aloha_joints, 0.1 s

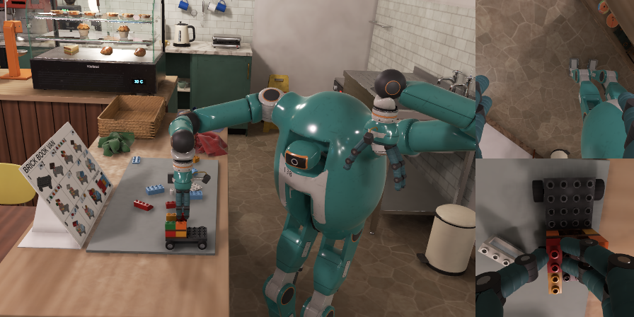R joints 73 48 -52 90 78 -97 3, 513 -169 100, 4 5 -100, 64 76 6, 10, tips 0 -14 145, 12 13 146, -12 12 146. L joints 105 101 -59 124 -54 107 -36, 285 319 340, 0 0 -100, 0 -100 0, 126, tips 0 75 145, 12 -74 147, -12 -74 147. Torso joints 482. Base. Camera 1292 769 807, -68 -62 -39, -69 72 5
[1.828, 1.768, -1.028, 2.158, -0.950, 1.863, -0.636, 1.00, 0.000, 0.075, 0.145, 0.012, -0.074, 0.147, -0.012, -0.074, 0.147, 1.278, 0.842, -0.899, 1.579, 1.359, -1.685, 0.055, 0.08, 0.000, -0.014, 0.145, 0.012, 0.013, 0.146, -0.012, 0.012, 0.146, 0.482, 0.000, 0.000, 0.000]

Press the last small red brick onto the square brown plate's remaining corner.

[1.828, 1.766, -1.028, 2.157, -0.950, 1.864, -0.636, 1.00, 0.000, 0.075, 0.145, 0.012, -0.074, 0.147, -0.012, -0.074, 0.147, 1.271, 0.838, -0.903, 1.575, 1.351, -1.677, 0.052, 0.00, 0.000, 0.004, 0.136, 0.012, 0.000, 0.140, -0.012, -0.002, 0.140, 0.481, 0.000, 0.000, 0.000]
